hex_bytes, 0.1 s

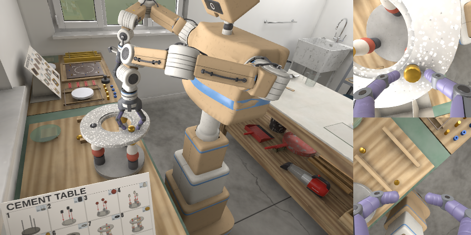R -274 530 1103, -20 98 7, 34 0 94, 37, tips 0 -27 130, 0 27 130. L -143 568 695, 0 100 0, 99 0 10, 39, tips 0 28 146, 0 -27 146. Base. Camera 1634, 5 59 81, 100 -8 0

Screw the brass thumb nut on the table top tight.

800800800800800800B448008008008008008007F5800811800800800CC180077280080088D800800800800
